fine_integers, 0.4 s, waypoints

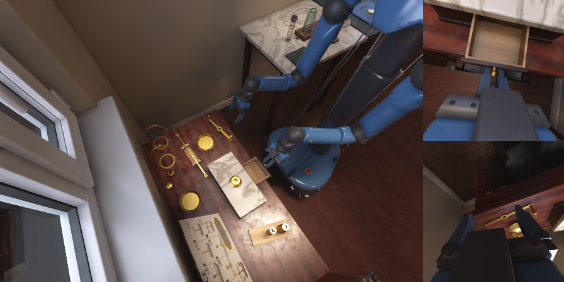R 535 -231 64, 40 -1 -92, 16 99 5, 94. L 534 102 31, 57 6 -82, 9 -100 -1, 16. Base. Camera 908 380 1054, -16 -46 -88, -90 43 -6
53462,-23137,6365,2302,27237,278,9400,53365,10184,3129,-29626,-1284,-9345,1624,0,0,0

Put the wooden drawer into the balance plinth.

53483,-23144,6347,2302,27240,279,9400,59916,10703,3031,-29621,-1283,-9371,0,-22,-9,-2
